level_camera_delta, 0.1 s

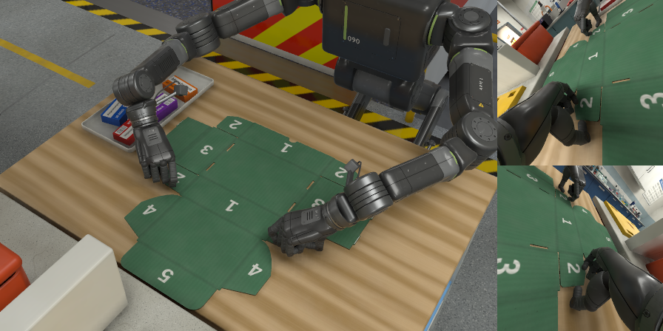R -191 955 914, 4 100 -9, 42 -9 -90, 22, tips 16 21 106, 17 72 108, 6 43 74, -10 40 66, -21 39 60. L 93 956 718, -10 100 0, 99 10 -8, 22, tips 16 -21 105, 17 -73 107, 6 -44 74, -10 -40 66, -21 -39 60. Base. Camera 953, 0 71 71, 100 0 0

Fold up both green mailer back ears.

R506502496502500501501t501499501i500500500m500500500r500500500l500500500 L494501504500500497501t502501502i500500500m500500500r500500500l500500500 B500500500
